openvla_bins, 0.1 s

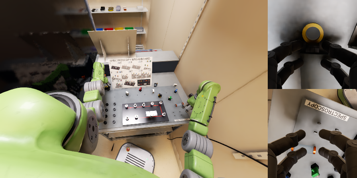R 421 149 700, 0 61 80, -89 37 -28, 22, tips 18 -19 146, 18 19 146, -18 19 147, -18 -19 147. L -291 1 924, 3 75 66, 99 -11 8, 30, tips 18 23 147, 18 -23 146, -18 -23 146, -18 24 146. Base. Camera 758, 0 -61 -80

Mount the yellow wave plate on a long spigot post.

128 128 128 128 128 128 43 128 128 128 128 128 128 128 128 128 128 128 128 128 129 128 128 128 128 62 128 128 128 128 128 128 128 128 128 128 128 128 128 128 128
